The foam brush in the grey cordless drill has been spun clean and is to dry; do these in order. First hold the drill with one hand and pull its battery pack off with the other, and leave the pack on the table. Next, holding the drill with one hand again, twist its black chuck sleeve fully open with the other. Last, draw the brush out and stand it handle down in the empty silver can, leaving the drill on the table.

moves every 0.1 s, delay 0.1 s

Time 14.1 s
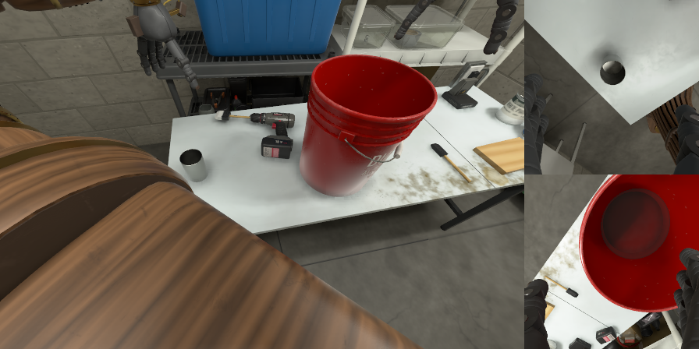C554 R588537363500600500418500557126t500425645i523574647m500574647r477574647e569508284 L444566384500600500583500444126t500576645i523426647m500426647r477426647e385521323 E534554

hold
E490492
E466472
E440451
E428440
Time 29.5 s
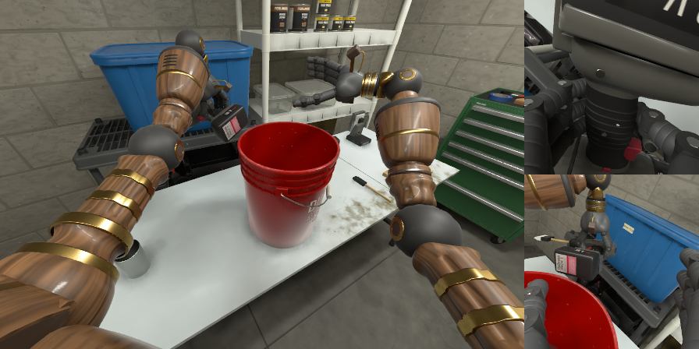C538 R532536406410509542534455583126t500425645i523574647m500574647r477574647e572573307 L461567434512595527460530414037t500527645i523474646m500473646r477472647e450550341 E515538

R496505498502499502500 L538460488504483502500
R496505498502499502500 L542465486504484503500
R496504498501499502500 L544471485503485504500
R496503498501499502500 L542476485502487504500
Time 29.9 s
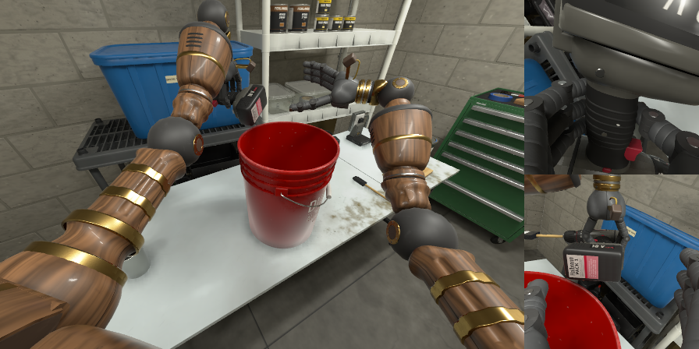C538 R530539406409505541534455583126t500425645i523574647m500574647r477574647e571575307 L477552431503593536482536408037t500527645i523474646m500473646r477473647e462545340 E515538

R498501498 L532482488501490503500
R499500498 L520487491500494502500
R498499498 L509492494
Li500522494
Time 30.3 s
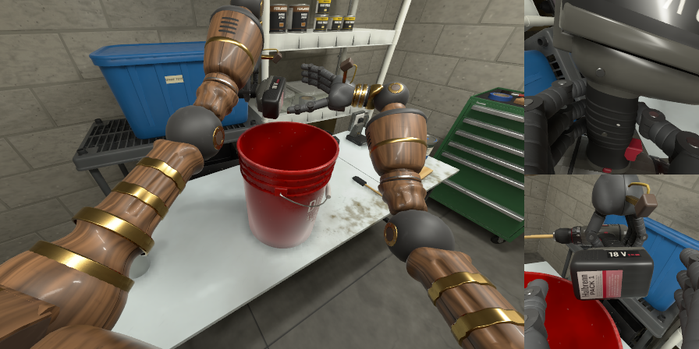C538 R529541407408503540534455582126t500425645i523574647m500574647r477574647e570576307 L491547427494592538496538407037t500527645i523474646m500473646r477473646e472539336 E515538

hold
L499493495499500501500
L500493495
hold
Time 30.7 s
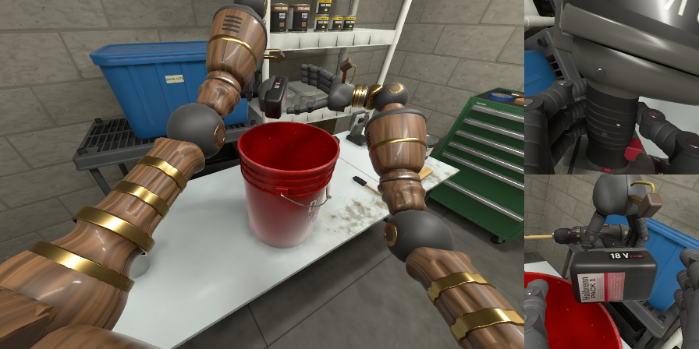C538 R529541407408504540534455583126t500425645i523574647m500574647r477574647e570576307 L492547427494593538496537407037t500527645i523474646m500473646r477473647e473538336 E515538

R500497496
R500496495
R501496495
hold
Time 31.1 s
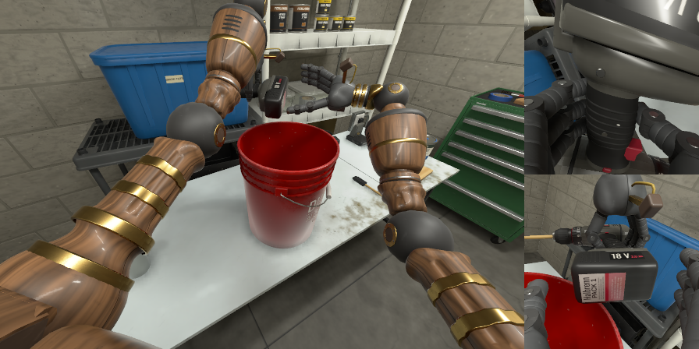C538 R529541406408504540534455583126t500425645i523574647m500574647r477574647e570576307 L492547427494592538496537407037t500527645i523474646m500473646r477473646e472538336 E515538

hold
hold
R499497497 L500491495498501498500
R498495498501500501500 L500488495498503495500
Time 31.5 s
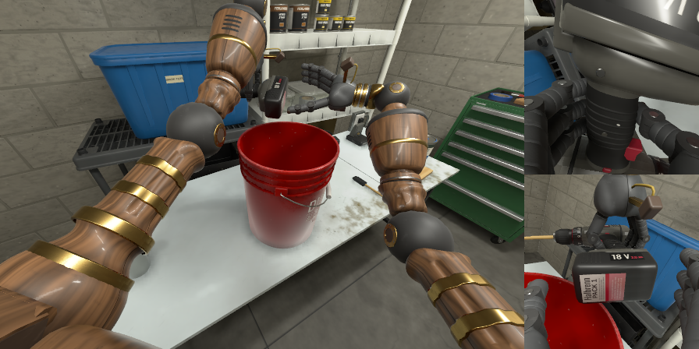C538 R529540406408504540534455583126t500425645i523574647m500574647r477574647e570576307 L492547427494593538496537407037t500527645i523474646m500473646r477473646e472538336 E515538

R497492499 L499485495499505491500
R497491500 L500484496499506488500
R496491501500500501500 L500484496498506487500
R495491502 L501484495498506488500
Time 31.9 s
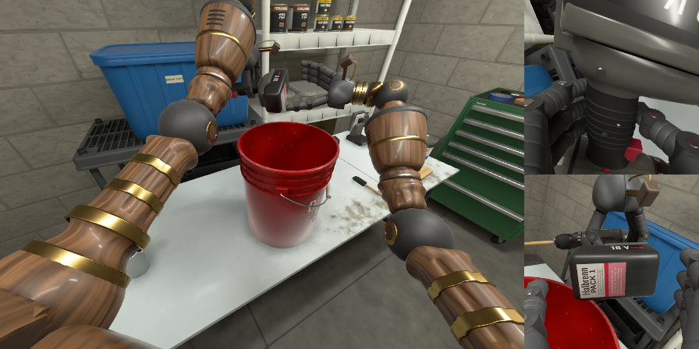C538 R528538407408502540535455582126t500425645i523574647m500574647r477574647e570574307 L492543427510593536495537407037t500528645i523474646m500473646r477473647e468537337 E515538

R492493502 L501487495499505492500
R488495503 L501489495499503495500
R485496504501500501500 L500492495
R483497505
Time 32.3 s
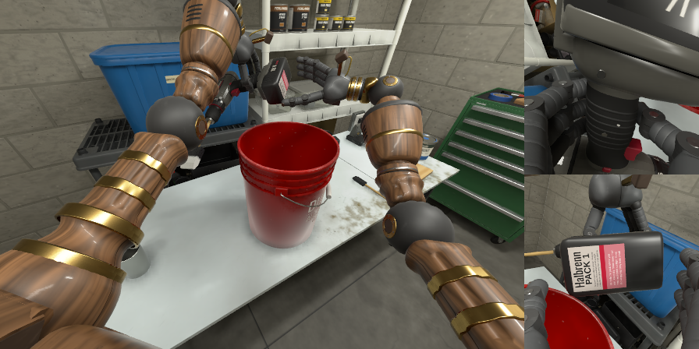C538 R525536409408502540535455582126t500425645i523574647m500574647r477574647e568570308 L493540427526590534494536407037t500528645i523475646m500473646r477473646e463536338 E515538

R483498505
R483498504 L499493496500500501500
R486498503
R490498502
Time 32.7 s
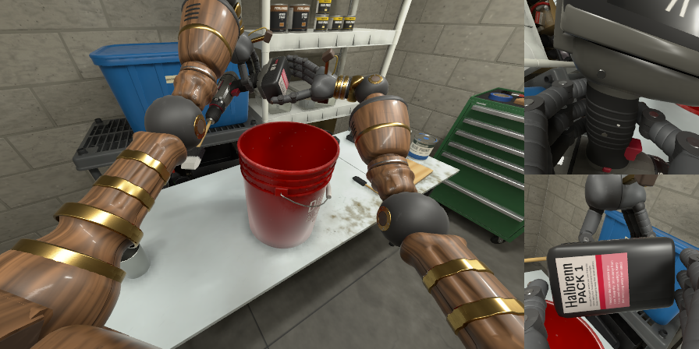C538 R517536413408501539535455582126t500425645i523574647m500574647r477574647e564566309 L493540427527590534494537407037t500528645i523475646m500473646r477473647e463536338 E515538

L500494495
Lt500460478i500521494m500521494r500523491
hold
R500498497
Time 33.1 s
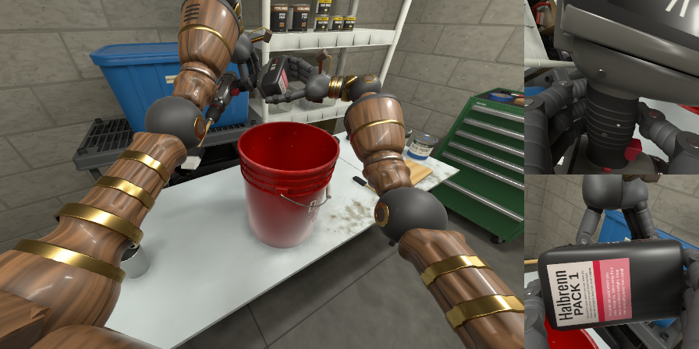C538 R514536414408501540535455582126t500425645i523574647m500574647r477574647e563564309 L493540427527590534494537407037t500528645i523475646m500473646r477473646e463536338 E515538

hold
hold
L499494494
R499498498 L500494493
L500494493
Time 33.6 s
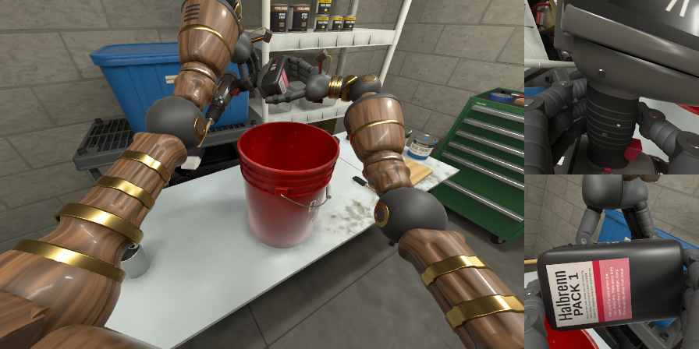C538 R514536414408501540535455582126t500424645i523574647m500574647r477574646e563564309 L493540427527590534494537407037t500528645i523475646m500473646r477473646e463536338 E515538

R499497497
hold
hold
Ri500499500m500499500r500498500
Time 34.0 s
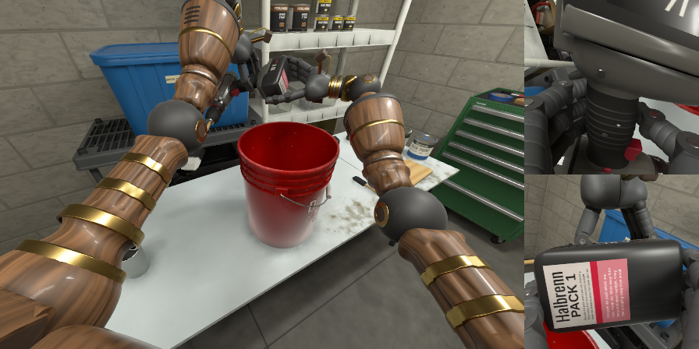C538 R514536414408501539535455582126t500423644i523574647m500574647r477574647e563564309 L493540426527590534495537407037t500528645i523475646m500473646r477473646e463537338 E515538

Ri500495500m500495500r500495500
Rr500495500
Ri500496500m500496500r500495500
Ri500496500m500496500r500495500
Ri500496500m500495500r500495500
Ri500496500m500499500r500501500
Rt500506502i500499500r500499500
Rt500524507i500491502m500491502r500490502
Rt500542508i500481503m500479503r500478503
Rt500550505i500474503m500473503r500474503
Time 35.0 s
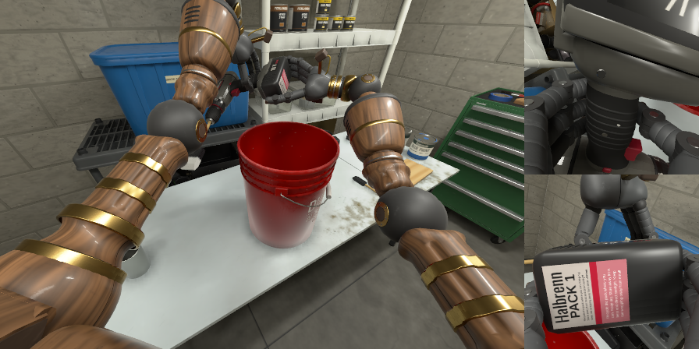C538 R514536414408501539535455582123t500425645i523566647m500566647r477565647e563564309 L493540426527590534494537407037t500528645i523475646m500473646r477473646e463537338 E515538

Ri500473503r500473503
Rt500544504i500471503m500473503
Rm500472503r500472503
Li500520495r500524491
hold
R499498496
R498500493
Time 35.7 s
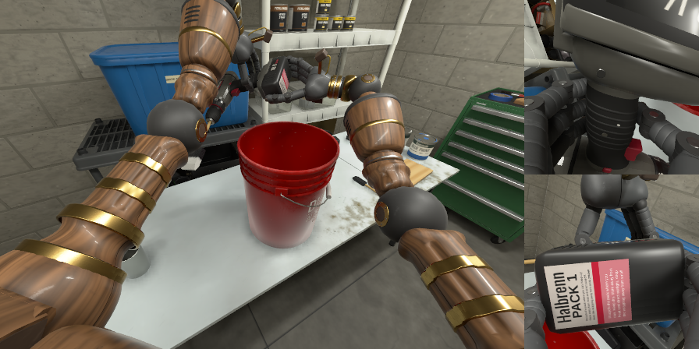C538 R514536414408501539535455582116t500432646i523566647m500565647r477565647e563564309 L493540426527590534495537407037t500528645i523474646m500473646r477473646e463537338 E515538

R496502490
R494504487500500500500
R492506484 Li500521493r500521493
R491507482
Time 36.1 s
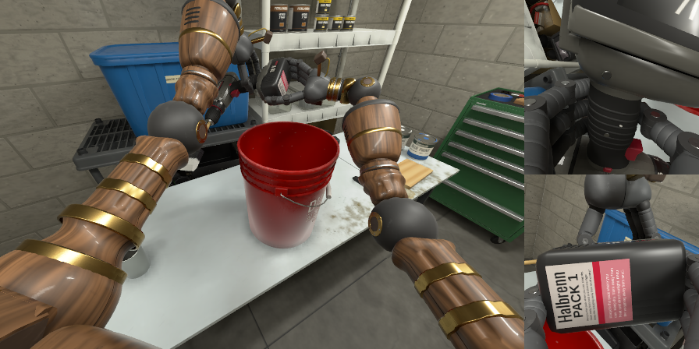C538 R513537412409501541537455581115t500433647i523567646m500567646r477566646e561571308 L493540426526590534494536407037t500530645i523477646m500475646r477475646e463538338 E515538

R490508481
R490509480t500542503i500472505m500472505r500471505
R489509479
R490508481
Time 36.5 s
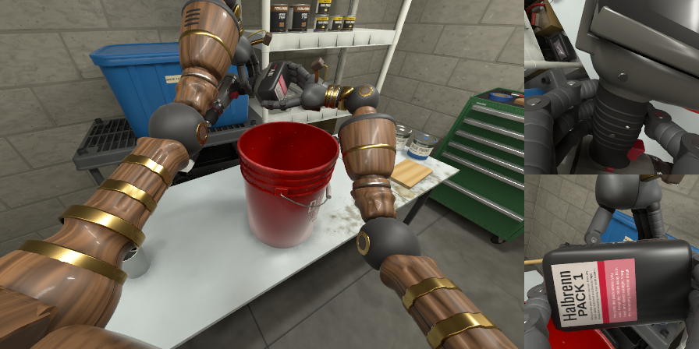C538 R511540406410500543538454580115t500437648i523570645m500570645r477570645e558581306 L493540426526590534492537407037t500533645i523481645m500479645r477478646e463539338 E515538

R492504486i500473505m500473505r500472505 Lt500459480i500512496m500521493r500524491
R493503490 L503494495m500518494r500525492
R493500493
hold
